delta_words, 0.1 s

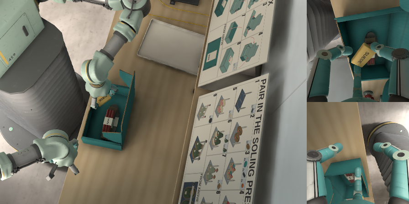R -259 1462 310, 1 100 1, -58 0 81, 74, tips 0 -45 147, 39 23 147, -39 23 146. L -153 1468 568, 0 100 1, 98 0 17, 51, tips 0 39 147, 18 -11 143, -34 -21 147. Base. Camera 1593, 3 94 35, 100 -4 0

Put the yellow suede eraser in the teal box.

R right 0 close 1t500500500i501500500m500500500 L right 15 down 20 near 68 cw 5 close 16t500487497i500500500m511517495 B500500500
